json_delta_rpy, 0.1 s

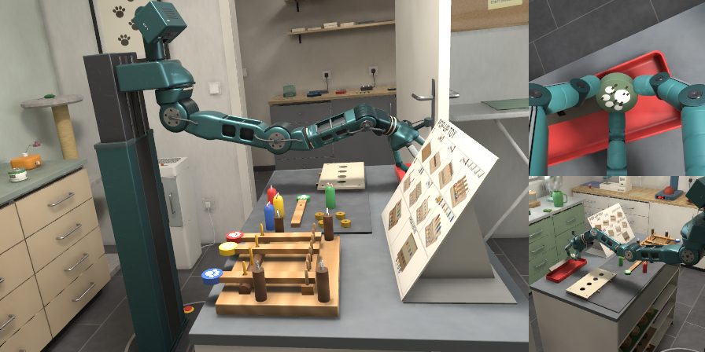R 831 -63 75, 50 -6 -86, -73 -56 -39, 35, tips 0 -27 151, 23 13 151, -22 13 151. Base. Camera 540 -1375 466, -14 95 -28, 99 12 -10

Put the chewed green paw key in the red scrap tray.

{"arm": {"grip": 0.14}}
